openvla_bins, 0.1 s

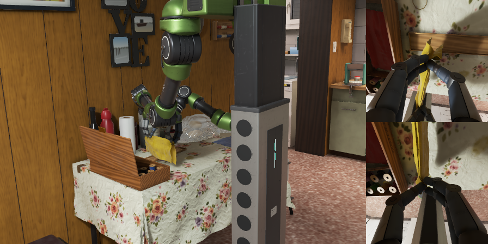R -47 90 1854, -3 99 15, 71 -9 70, 0, tips 0 -11 144, 12 2 146, -12 2 145. L -176 67 1979, -3 99 15, 71 -9 70, 0, tips 0 7 145, 12 -5 147, -12 -6 147. Base. Camera 647, -3 -97 -22

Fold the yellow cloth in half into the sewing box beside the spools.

118 128 128 126 127 129 1 128 128 128 128 128 128 128 128 128 118 128 127 126 127 131 1 128 128 128 128 128 128 128 128 128 128 128 128
